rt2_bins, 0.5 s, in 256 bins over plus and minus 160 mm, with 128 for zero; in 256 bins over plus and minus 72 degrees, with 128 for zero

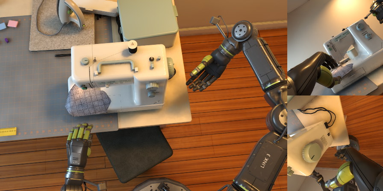R 364 -516 251, 19 98 -5, -6 -4 -100, 87, tips 15 -4 124, 21 98 125, 4 98 125, -12 99 122, -28 98 106. L 541 -149 126, 39 -67 -63, -40 50 -77, 33, tips 15 -23 125, 21 -71 125, 4 -71 125, -12 -71 122, -27 -73 109. Camera 313 -182 1050, 17 -22 -96, -77 -64 1

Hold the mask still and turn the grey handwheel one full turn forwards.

0 143 118 115 147 148 108 25 128 128 128 128 128 128 128 128 128 128 128 128 128 128 128 153 117 100 120 115 115 167 128 128 128 128 128 128 128 128 128 128 128 128 128 128 128
